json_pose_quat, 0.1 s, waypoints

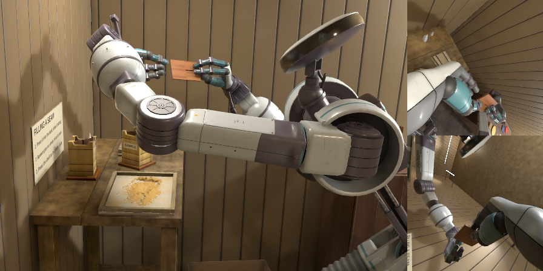R 510 -370 1183, 90 42 14, -39 60 70, 0, tips 21 48 153, 30 65 155, 6 67 154. L 635 -318 1205, -91 -40 -12, -38 64 67, 21, tips 21 -37 153, 30 -79 154, 6 -78 154. Base. Camera 446 1395 1444, 2 -96 -27, -100 -3 4
{"right": {"position": [0.510, -0.370, 1.183], "rotation": [0.617, 0.110, 0.648, 0.432], "gripper": 0.000, "thumb": [0.021, 0.048, 0.153], "index": [0.030, 0.065, 0.155], "middle": [0.006, 0.067, 0.154]}, "left": {"position": [0.635, -0.318, 1.205], "rotation": [0.654, 0.410, -0.628, -0.105], "gripper": 0.021, "thumb": [0.021, -0.037, 0.153], "index": [0.030, -0.079, 0.154], "middle": [0.006, -0.078, 0.154]}, "base": [0.000, 0.000, 0.000]}

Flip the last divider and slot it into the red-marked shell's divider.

{"right": {"position": [0.509, -0.370, 1.183], "rotation": [0.618, 0.112, 0.649, 0.430], "thumb": [0.026, 0.081, 0.138], "index": [0.028, 0.039, 0.142], "middle": [0.006, 0.060, 0.151]}, "left": {"position": [0.629, -0.321, 1.205], "rotation": [0.652, 0.412, -0.628, -0.106], "index": [0.030, -0.078, 0.154]}}
